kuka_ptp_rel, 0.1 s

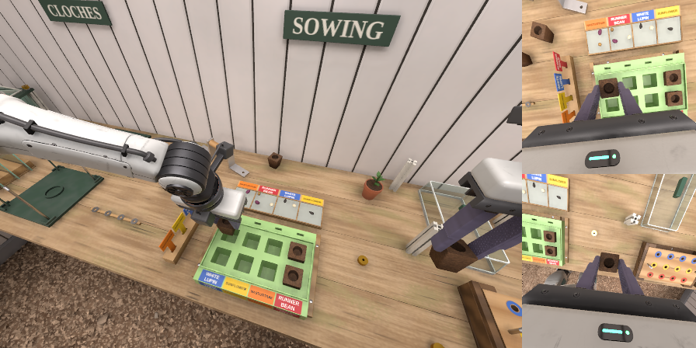R joints 107 84 -90 134 -77 101 67, 302 -329 232, 0 0 -100, -26 -97 0, 43. L joints 105 30 -117 121 75 -63 79, 421 85 113, 26 -7 -96, -28 -96 0, 43. Torso joints 391. Base. Head 0 46. Camera 151 0 561, 69 0 -72, 0 -100 0

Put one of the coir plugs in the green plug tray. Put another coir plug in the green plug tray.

R: GRIP(38.3)
L: PTP_REL {A1 -0.13, A2 -0.02, A3 -0.07, A4 -0.06, A5 -0.16, A6 0.07, A7 0.03}
L: GRIP(38.4)
